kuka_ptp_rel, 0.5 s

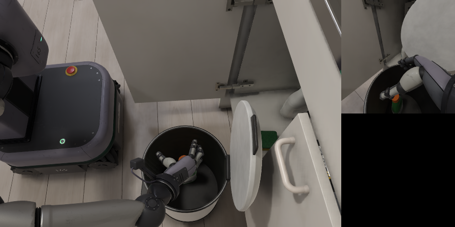R joints 111 81 42 90 -14 -44 -35, 465 -268 416, -16 75 -64, 98 21 0, 81, tips 13 -10 103, 18 89 104, 3 90 106, -11 90 102. Torso joints 275. Camera 484 -493 1081, -4 45 -89, 100 -6 -8

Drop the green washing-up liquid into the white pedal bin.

PTP_REL {A1 6.79, A2 6.67, A3 2.14, A4 3.70, A5 -7.00, A6 -8.12, A7 9.85}
